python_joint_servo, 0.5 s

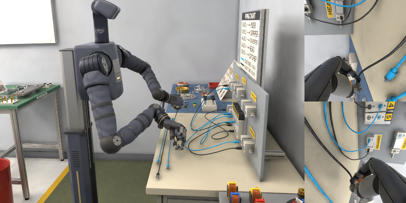R joints 14 24 -54 117 -38 -107 22, 435 -216 54, 9 -76 -64, 100 6 7, 0, tips 13 36 125, 16 58 127, 7 44 64, -10 41 58, -21 40 52. L joints 43 64 -88 126 -8 -101 59, 410 389 60, 3 77 -64, -100 -2 -8, 0, tips 13 -36 125, 17 -58 127, 7 -44 64, -10 -42 57, -22 -41 52. Torso joints 770. Base. Camera 473 -1475 604, -12 96 -26, 99 11 -3
right.servo_j([0.249, 0.421, -0.949, 2.045, -0.664, -1.859, 0.390])
right.gripper.move(0.000)
right.move_thumb(0.013, 0.036, 0.125)
right.move_index(0.016, 0.058, 0.127)
right.move_middle(0.007, 0.044, 0.064)
right.move_ring(-0.010, 0.041, 0.058)
right.move_little(-0.021, 0.040, 0.052)
left.servo_j([0.747, 1.114, -1.535, 2.204, -0.132, -1.768, 1.024])
left.gripper.move(0.000)
left.move_thumb(0.013, -0.036, 0.125)
left.move_index(0.017, -0.058, 0.127)
left.move_middle(0.007, -0.044, 0.064)
left.move_ring(-0.010, -0.042, 0.057)
left.move_little(-0.022, -0.041, 0.052)
torso.move(0.770)
base.move(0.000, 0.000, 0.000)

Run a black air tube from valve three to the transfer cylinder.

right.servo_j([0.283, 0.551, -0.874, 2.178, -0.490, -1.676, 0.226])
right.move_thumb(0.016, 0.046, 0.122)
right.move_index(0.017, 0.048, 0.124)
right.move_middle(0.007, 0.044, 0.065)
right.move_little(-0.021, 0.041, 0.053)
left.servo_j([0.914, 1.082, -1.444, 2.328, -0.010, -1.746, 0.749])
left.move_thumb(0.014, -0.043, 0.123)
left.move_index(0.018, -0.049, 0.124)
left.move_middle(0.007, -0.044, 0.065)
left.move_ring(-0.010, -0.042, 0.058)
left.move_little(-0.021, -0.040, 0.053)
